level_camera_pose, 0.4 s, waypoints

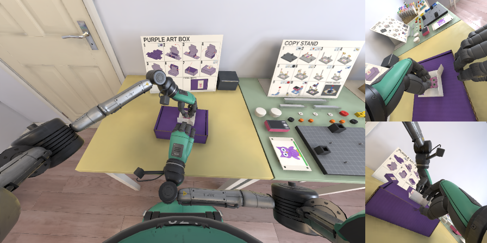R -5 420 269, 19 59 78, 11 -81 58, 24, tips 15 27 124, 21 66 125, 4 66 125, -13 66 121, -28 69 110. L 24 437 375, 6 100 -7, -98 5 -17, 4, tips 15 -39 123, 21 -58 126, 4 -56 124, -13 -59 121, -28 -61 109. Base. Head 0 45. Camera 1283, 0 79 61, 100 0 0
R499605317519559578511419558024t500500500i500500500m500500500r500500500l500500500 L506609344506600493402505483004t500500500i500500500m500500500r500500500l500500500 B500500500 E500500

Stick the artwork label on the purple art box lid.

R499605317519559578511419558025t500499500i500499500 L505611344505600492402503482017t499510502m500493504
